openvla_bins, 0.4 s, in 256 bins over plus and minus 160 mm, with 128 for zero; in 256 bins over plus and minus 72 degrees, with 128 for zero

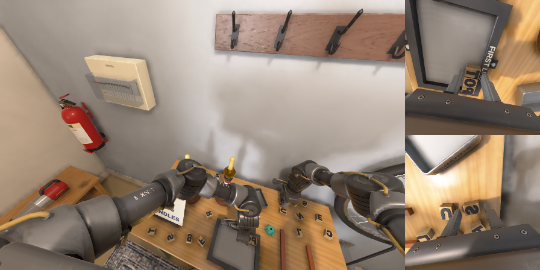R 460 372 788, 0 76 65, 24 -63 74, 52. L 189 469 650, 10 78 62, 36 -61 71, 41. Base. Camera 822, 0 -76 -65

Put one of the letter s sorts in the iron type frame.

128 128 129 128 128 128 1 64 115 121 129 143 144 120 128 128 128
